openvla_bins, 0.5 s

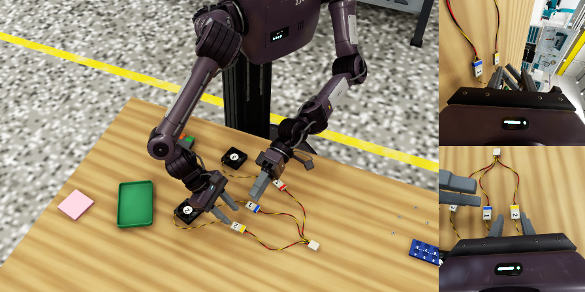R 29 186 1471, 61 68 41, -48 73 -49, 36. L 97 132 1460, -52 84 -17, -20 -31 -93, 40. Camera 1308, -5 -63 -78

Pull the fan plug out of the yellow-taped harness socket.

137 148 140 121 126 128 83 128 128 128 128 128 128 92
